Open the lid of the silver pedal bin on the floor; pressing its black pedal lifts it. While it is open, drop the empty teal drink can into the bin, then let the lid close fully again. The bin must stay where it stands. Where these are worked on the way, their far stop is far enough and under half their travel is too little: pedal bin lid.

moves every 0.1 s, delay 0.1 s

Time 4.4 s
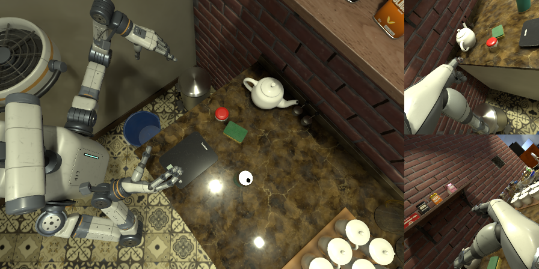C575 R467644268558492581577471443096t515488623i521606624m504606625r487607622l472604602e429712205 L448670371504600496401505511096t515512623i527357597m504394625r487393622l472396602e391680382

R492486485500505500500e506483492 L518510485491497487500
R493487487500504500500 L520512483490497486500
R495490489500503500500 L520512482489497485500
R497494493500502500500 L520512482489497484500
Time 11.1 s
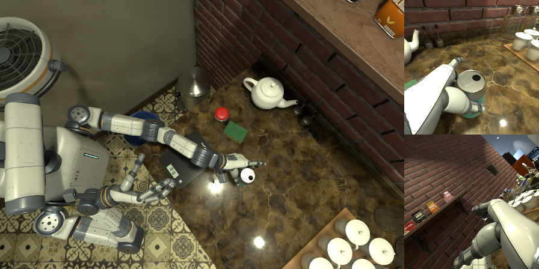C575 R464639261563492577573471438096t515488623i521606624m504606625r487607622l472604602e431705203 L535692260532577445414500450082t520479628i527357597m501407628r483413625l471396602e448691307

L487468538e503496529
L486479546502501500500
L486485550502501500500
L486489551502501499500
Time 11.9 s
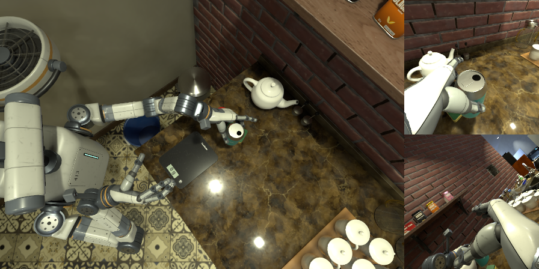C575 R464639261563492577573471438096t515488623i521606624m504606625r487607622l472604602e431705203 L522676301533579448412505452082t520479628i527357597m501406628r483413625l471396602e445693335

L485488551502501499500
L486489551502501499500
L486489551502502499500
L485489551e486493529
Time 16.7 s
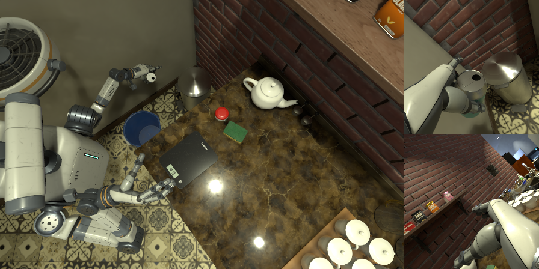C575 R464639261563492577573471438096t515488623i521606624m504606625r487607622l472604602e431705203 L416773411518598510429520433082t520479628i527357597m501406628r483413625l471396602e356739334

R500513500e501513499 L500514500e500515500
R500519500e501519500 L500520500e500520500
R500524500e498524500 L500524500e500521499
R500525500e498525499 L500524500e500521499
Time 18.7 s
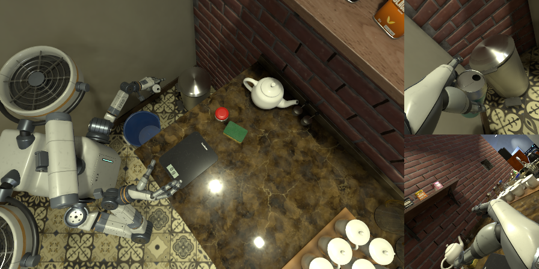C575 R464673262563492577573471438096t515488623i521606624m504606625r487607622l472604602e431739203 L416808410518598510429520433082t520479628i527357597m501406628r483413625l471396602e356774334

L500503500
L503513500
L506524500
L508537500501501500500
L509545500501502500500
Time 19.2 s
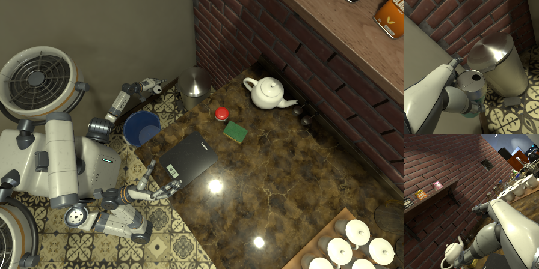C575 R464673262563492577573471438096t515488623i521606624m504606625r487607622l472604602e431739203 L418815411518598510428520433082t520479628i527357597m501406628r483413625l471396602e358775333

L510549499
L511547500501501500500
L510548501e520504507
L508546502e522502511
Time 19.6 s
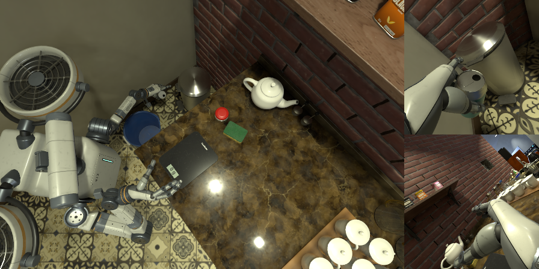C575 R464673262563492577573471438096t515488623i521606624m504606625r487607622l472604602e431739203 L422836411518598510427521435082t520479628i527357597m501406628r483413625l471396602e365777335

L508541502e523500514
L510533504e524498516
L514520505e523498515
L515508506e519498512
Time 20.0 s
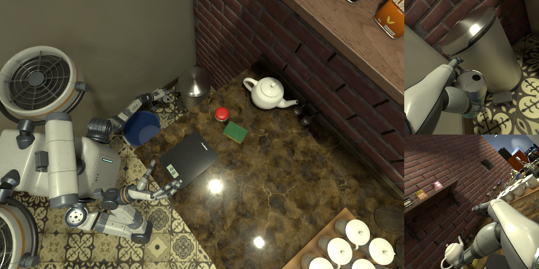C575 R464673262563492577573471438096t515488623i521606624m504606625r487607622l472604602e431739203 L426850412519598511427521435082t520479628i527357597m501406628r483413625l471396602e373777340

L515502506e516497509
L514500505e513497508
L510498504e508498505
L506495502
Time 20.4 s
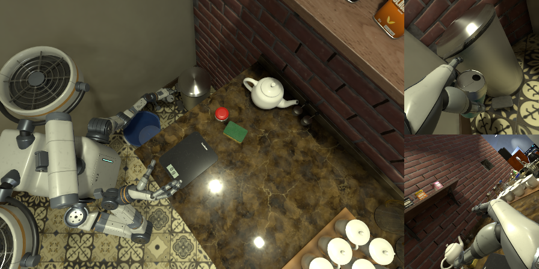C575 R464673262563492577573471438096t515488623i521606624m504606625r487607622l472604602e431739203 L433852415518598511427521435082t520479628i527357597m501406628r483413625l471396602e381775345

L503488501
L502481500
L502471500i500499499
L503464501
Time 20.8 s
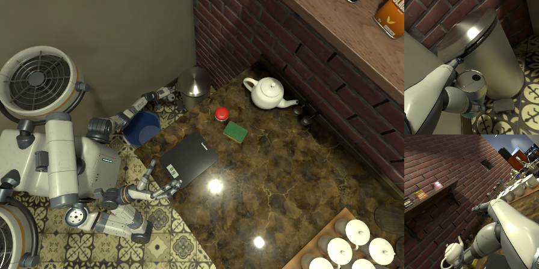C575 R464673262563492577573471438096t515488623i521606624m504606625r487607622l472604602e431739203 L434847415518598511427520435081t520479628i526359599m501406628r483413625l471396602e376776343

L507460503i501498498
L511459504500500499500i501498497
L515460506501500497500i501497496
L518462507502500496500
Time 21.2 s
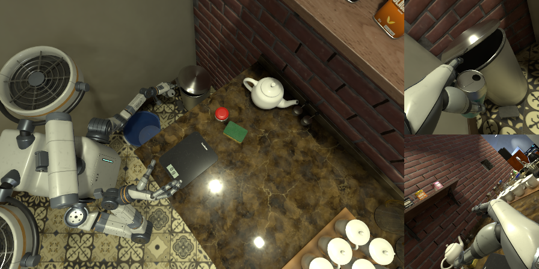C575 R464673262563492577573471438096t515488623i521606624m504606625r487607622l472604602e431739203 L437830416519598511427521435082t520479628i527357597m501406628r483413625l471396602e374776342

L522465509503500494500
L525467510503500492500
L528470511503500491500
L529473511504500491500e520498506
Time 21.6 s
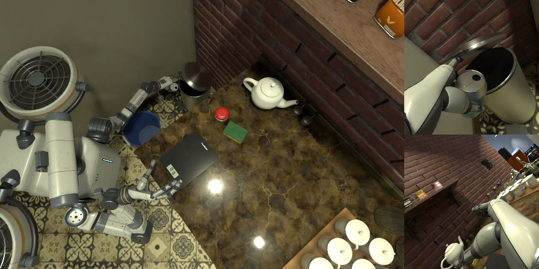C575 R464673262563492577573471438096t515488623i521606624m504606625r487607622l472604602e431739203 L447815420528595515430531436082t520479628i527356596m501406628r483413625l471396602e379775345

L531476511504499491500e522497506
L532478512504499492500e522494509
L534481513504500492500e523492511
L534484513504500492500
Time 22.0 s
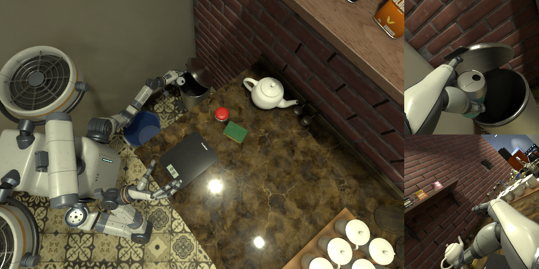C575 R464673262563492577573471438096t515488623i521606624m504606625r487607622l472604602e431739203 L461805426539590521435543437082t520479628i527356596m501406628r483413625l471396602e388773349

L531488512503499493500i499502502
L527491511502499494500
L521494508502500495500
L515497506502500497500i500502503
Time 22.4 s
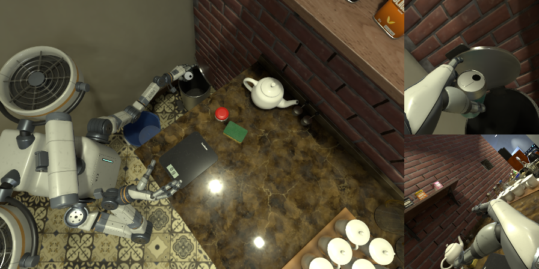C575 R464673262563492577573471438096t515488623i521606624m504606625r487607622l472604602e431739203 L474799432547585524440551439081t520479628i526358598m501406628r483413625l471396602e397768353

L508498503
Li501502503
hold
hold
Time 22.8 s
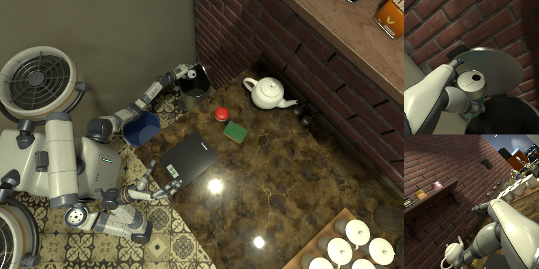C575 R464673262563492577573471438096t515488623i521606624m504606625r487607622l472604602e431739203 L477798433549583526441553439080t520479628i527360601m501406628r483413625l471396602e398767354

hold
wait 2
L499501499
hold
hold
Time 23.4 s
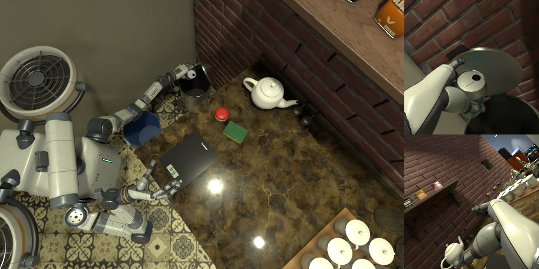C575 R464673262563492577573471438096t515488623i521606624m504606625r487607622l472604602e431739203 L477799433549583526441553439080t520479628i527361601m501406628r483413625l471396602e398768354

Lt496493499i500497496m500501500r500501500
Lt495508500m500493500r500493500
Lt493516499i500496496m501493500r502493499
Lt495516499i500496495m502493500r502493499
Li500496495m500493499r500493499
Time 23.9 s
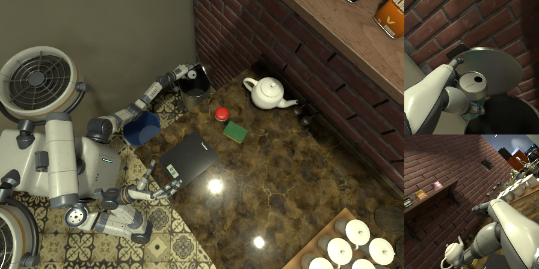C575 R464673262563492577573471438096t515488623i521606624m504606625r487607622l472604602e431739203 L477799433549583526441553439096t515489628i527357597m502400628r484406624l471396602e398768354

Lt500501500i500498497m499496499r499497500
Lt501496500i500499499r498498500
Lt501495501i500502502r499499500
Li500503504
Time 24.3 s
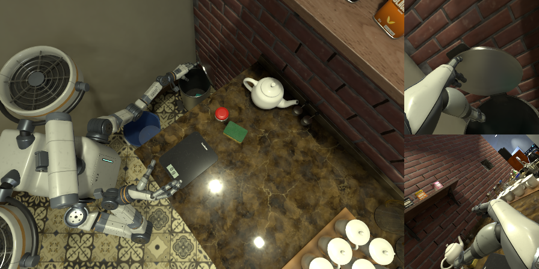C575 R464673262563492577573471438096t515488623i521606624m504606625r487607622l472604602e431739203 L477799433549583526441553439096t514491627i527355594m501395627r484402624l471395602e398768354

Lr499498500
Li500501501
hold
Li500499499r499498500
L498500500
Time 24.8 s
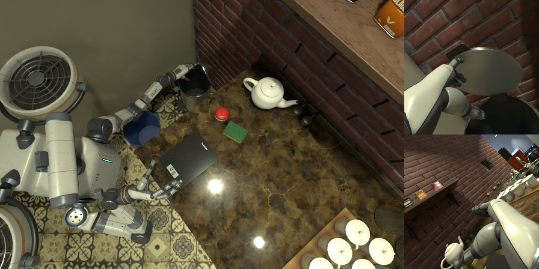C575 R464673262563492577573471438096t515488623i521606624m504606625r487607622l472604602e431739203 L477799433549583526441553439096t515489628i526357598m501395627r484399624l471395602e398768354

L490503496499500502500
L480506492497501504500r499498500
L468511488496501507500t498511498m501500499r501496499
L461514485496501509500m502499499r503496498
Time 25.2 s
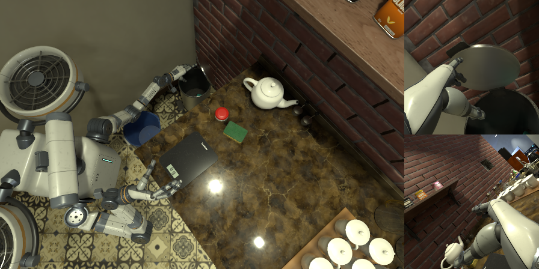C575 R464673262563492577573471438096t515488623i521606624m504606625r487607622l472604602e431739203 L469801429544587522438548438096t514491627i527356597m501395627r484397624l471395602e392771351

L458520484496500510500t498511498m502498499
L460524485496500510500t498511497m502499499r502498499
L462528485496501510500t498512497
L465531486495501510500e481505489
